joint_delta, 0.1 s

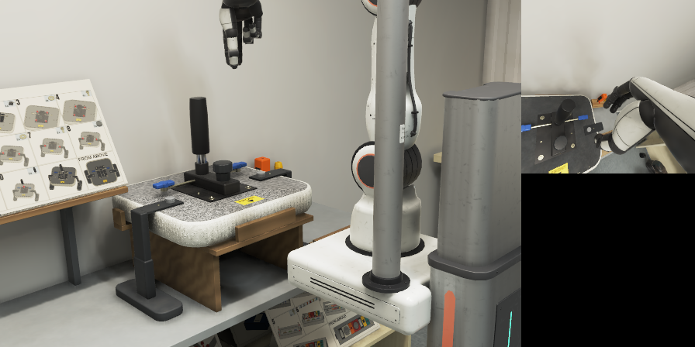R joints -8 -7 88 -53 87 24, 570 -14 605, 0 0 -100, 77 -64 0, 67, tips 22 22 177, 34 110 178, 9 110 178, -14 57 94, -30 55 85. Torso joints 542. Base. Camera -692 1026 748, 72 -64 -27, -67 -74 -3

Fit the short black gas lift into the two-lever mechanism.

done
